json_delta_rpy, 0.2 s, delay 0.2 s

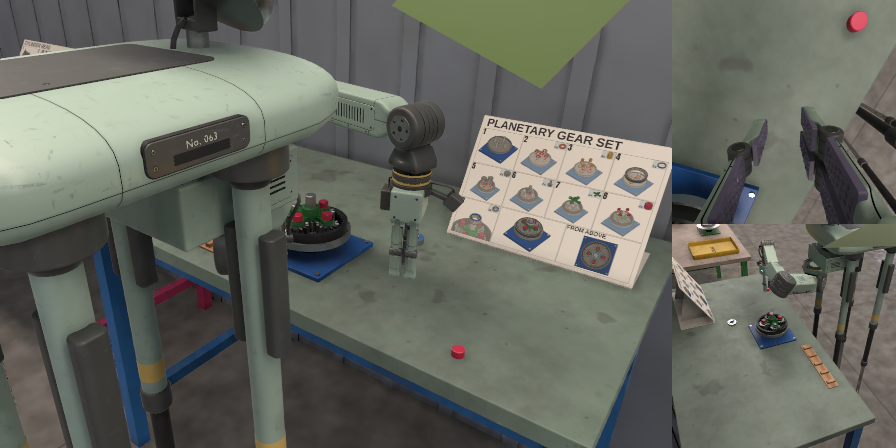R 439 -158 108, 1 1 -100, -94 -35 -1, 33. Base. Camera -328 -575 600, 72 54 -44, 60 -80 1

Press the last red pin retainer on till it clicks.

{"arm": {"position": {"x": -14.6, "y": -41.2, "z": -10.5}, "rotation": {"roll": 0.0, "pitch": 0.0, "yaw": -1.7}}}
